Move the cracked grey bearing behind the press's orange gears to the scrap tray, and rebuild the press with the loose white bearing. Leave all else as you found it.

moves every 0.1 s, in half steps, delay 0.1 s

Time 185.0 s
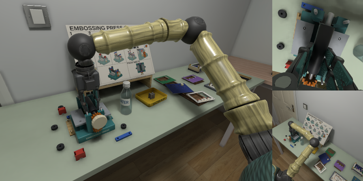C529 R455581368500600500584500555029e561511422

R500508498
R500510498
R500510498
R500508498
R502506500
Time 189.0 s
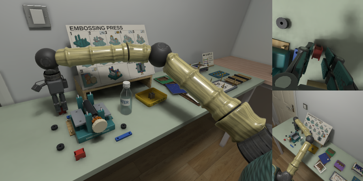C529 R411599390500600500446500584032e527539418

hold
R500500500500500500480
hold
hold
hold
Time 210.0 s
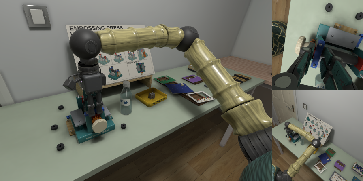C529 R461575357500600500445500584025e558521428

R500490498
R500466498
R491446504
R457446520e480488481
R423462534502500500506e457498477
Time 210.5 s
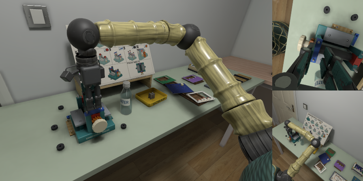C529 R458566359500600500445500584025e557518426

R401484546e444504473
R395496549e440508470
R393500551e435514467
R393506549500500502500e433516465
R393514549e433520463
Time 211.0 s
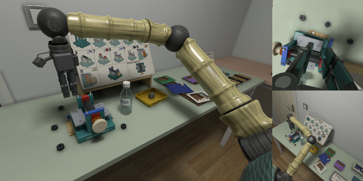C529 R430564372501600500445501584031e540521417

R402530546e435526465
R427562535e450536482
R453592523e467542500
R480608512e482544515
R494610503e494542521
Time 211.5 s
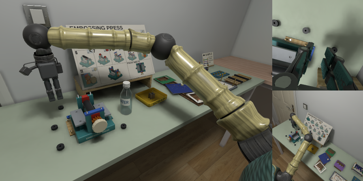C529 R413582381501600500445500584031e528530414

R500596500e498536521
R500572500e497528515
R500536498
hold
R502498498
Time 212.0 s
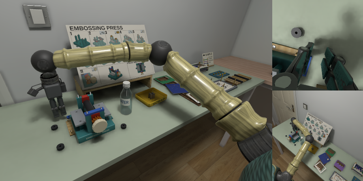C529 R413598381500600500445500584031e527536417

hold
R502504500500500500492
R511510492
R520516486
R518518489
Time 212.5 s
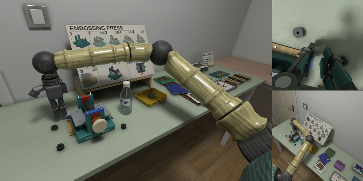C529 R415600379500600500445500584023e529536418

R511514494
R504508497
hold
hold
R500502498
R500506498
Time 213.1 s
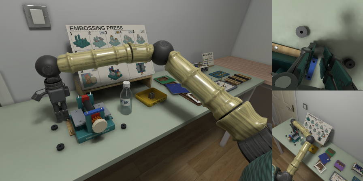C529 R417602378500600500445500584023e529536419

R500508498
R500508498
R502508498
hold
hold
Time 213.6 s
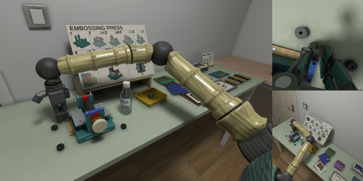C529 R417604378500600500445500584023e529537419

hold
R500498500500500500486
hold
hold
R500500498
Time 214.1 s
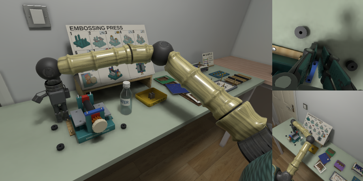C529 R417604378500600500445500584014e529537419

hold
hold
R483494497e486506490
R465490496e472508479
R452492492e462508468
R450496491
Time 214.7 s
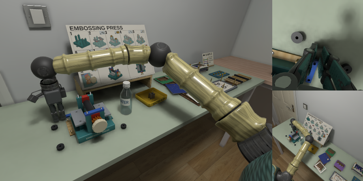C529 R410603377500600500445500584014e524538415

R464504490
R478510492
hold
hold
hold
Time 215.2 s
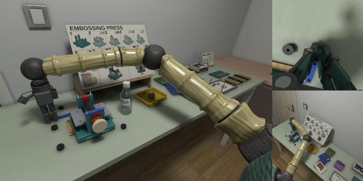C529 R405604376500600500445500584014e519540411

R500500500500500500510
hold
hold
hold
R509498503
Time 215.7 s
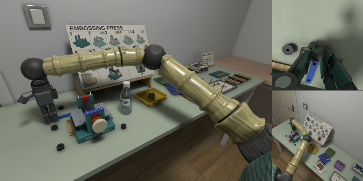C529 R405604376500600500445500584024e519540411

R520498511
R532498521
R537498524
R536500522e532502531
R532500521
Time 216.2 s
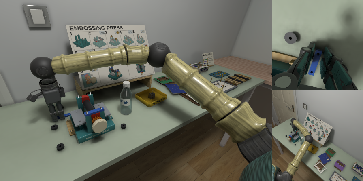C529 R412604381500600500445500584024e527539417

R523500514
R511500506
R502500500
hold
R500500500500500500484
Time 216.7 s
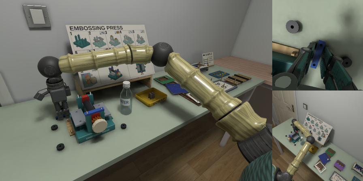C529 R415604383500600500445500584024e530539420

hold
hold
hold
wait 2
R500470498
R500440498
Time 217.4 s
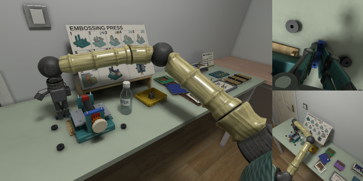C529 R415604383500600500445500584014e530537419

R502410498e502470487
R502398498e503466485
R504392499e505460481
R510394500e509460482
R533402502e528460497
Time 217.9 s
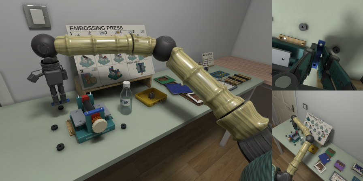C529 R416578383500600500445500584014e532528416

R558416504e548464516
R587448507e570476538
R601480508e582490550
R591510508e574504550
R570528506e556510539
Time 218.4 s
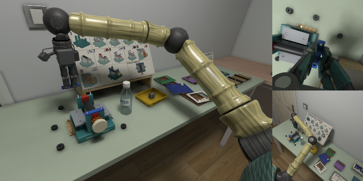C529 R436563385499600501445499584014e550522425

R539536501e529514525
R512532500
R500518498
hold
hold
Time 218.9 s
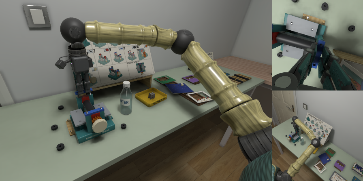C529 R443571385500600500445500584014e554525429

hold
R498502500
R498504500
R500506498
R500508498
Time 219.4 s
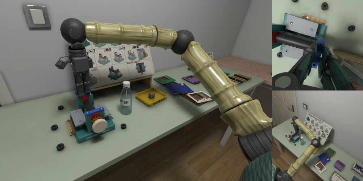C529 R443571385500600500445500584014e554525429

R500510500
R500512500
R500512500
R500510500
R500510498
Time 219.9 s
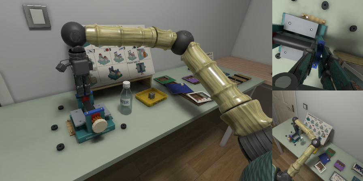C529 R443574385500600500445500584014e554526430

R502510498
R500508500
R500506500
hold
hold
R500500500
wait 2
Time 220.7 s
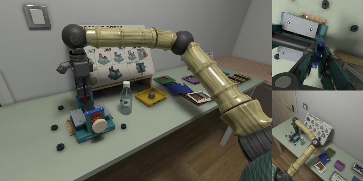C529 R443575385500600500445500584014e554526430

hold
R500500498500500500510
hold
hold
hold
R500492500
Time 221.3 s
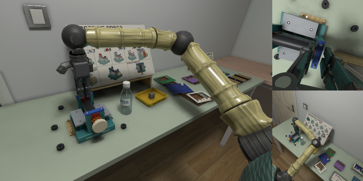C529 R443575385500600500445500584025e554526430

R500470498
R492450491
R469446473e466478467
R443456451500500500514e441480452
R422480437e422484441
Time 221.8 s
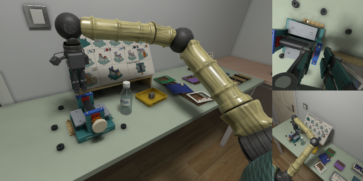C529 R436565380500600500445500584026e548521423

R417498431e415490434
R415516432e415500434
R424536438e425512444
R446566457e446524469
R470590477e466534494
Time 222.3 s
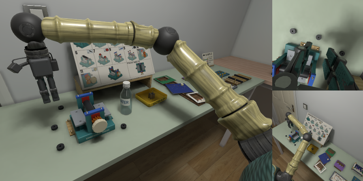C529 R416572364501600500445500584039e527523408

R488604492e482540513
R497604496e491540520
R502588498e493534518
R502566502500500500500
R500534502
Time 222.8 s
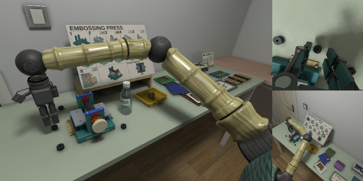C529 R414596362500600500445500584039e524532411

R500510500
hold
hold
hold
R500514500500500500496
R502530500
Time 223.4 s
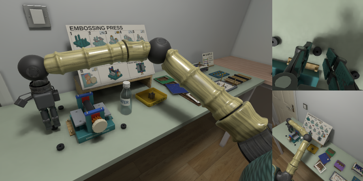C529 R414598363500600500445500584039e524533411

R502532500
R500522500
R500510500
hold
hold
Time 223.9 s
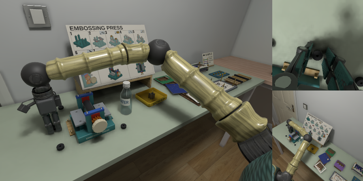C529 R415604363500600500445500584035e524534412

R500498500500500500477
hold
hold
hold
hold
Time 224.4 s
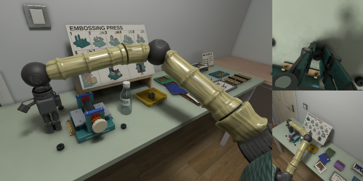C529 R415604363500600500445500584021e524534412

R500500498
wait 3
R500472500500482500500e502500502
R500442500500458500500e504494501
R502422500500432500500e504488497
R502414498500410500500e503488495
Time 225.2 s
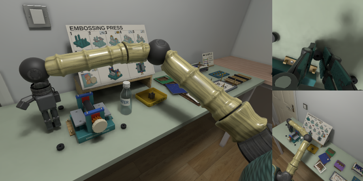C529 R414596363500600500429500570021e524533412

R500410498500400500500e501490494
R502410500500398500500e501488492
R507416505500398500500e504490497
R514426510500398500500e509494505
R524442520500398500500e517500515
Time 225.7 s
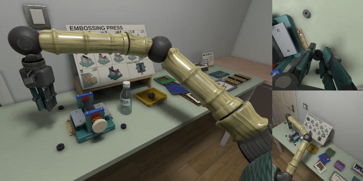C529 R416572364500600500401500483021e525530411

R533456527502398500500e525506526
R543470535502398500500e533512537
R552482544500398500500e543518547
R562492550500398498500e552524554
R564500552500400498500e552528554
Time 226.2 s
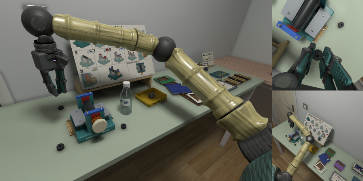C529 R427563373499600500458500409021e535534422

R552514544500406498500e543532547
R536526530500414500500e531534537
R519534515500444498500
R507530503500476498500
R500516498500492500500
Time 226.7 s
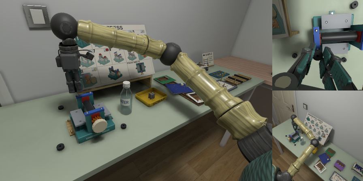C529 R437569382500600500527500404021e543541431

hold
hold
R500502498
R500504498
R500506500
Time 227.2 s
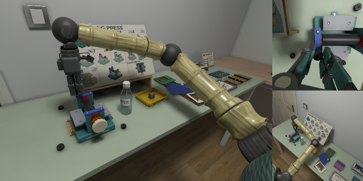C529 R437570382500600500529500404021e543542431

R500508500
R500508500
R500508498
hold
hold
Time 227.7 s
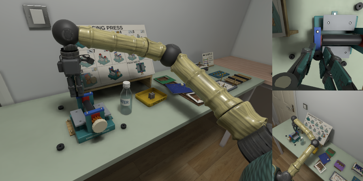C529 R437572382500600500529500404021e543542431

R500504500502544500500e502498500
R500502500500588500500
R500502500500604500500e506484497
R500502500500604500500
R500502502500604500500e508482497
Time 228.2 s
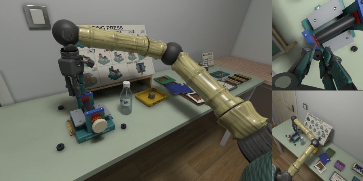C529 R437572382500600500459500409021e544539431

R500502502500604500500
R500502502500604500500e507480495
R500502502500604498500
R500502502500604498500e505480493
R500502502502604500500
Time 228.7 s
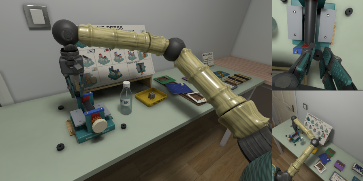C529 R437572382500600500402500482021e546533429

R500502502500604500500e505480493
R500502502500604500500
R500502502500606498500e506478491
R500502502500604498500
R500502502500602500500e506478491
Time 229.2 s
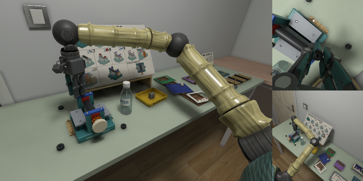C529 R437572382500600500430500572021e548527427

R500502502500604500500
R501502504500604498500e506474489
R501502504500604498500e506476489
R501502504500606500500
R501502504500608500500e507472484
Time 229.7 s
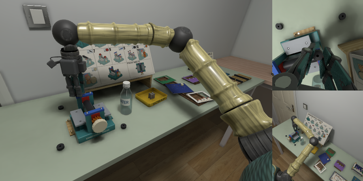C529 R437572382500600500521500598021e550519423

R501502504500608500500
R501502504500608500500e507470482
R501502504500608500500
R503502504500608500500e507468481
R503502504500610500500
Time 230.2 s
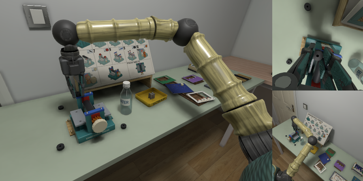C529 R437572382500600500594501534021e552511418

R503502504500610498500e508464474
R503502504502608498500e505466473
R503502504502610498500
R503502506500610498500e506458462
R503502506502590498500e505468469
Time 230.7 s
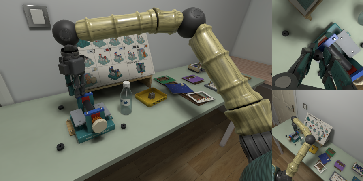C529 R437572382499600499577500437021e554501410

R503502506502562498500
R503502506502546498500
R503502506502540498500e501486486
R503502506502538498500e500480480
R503504504500538498500e499448435
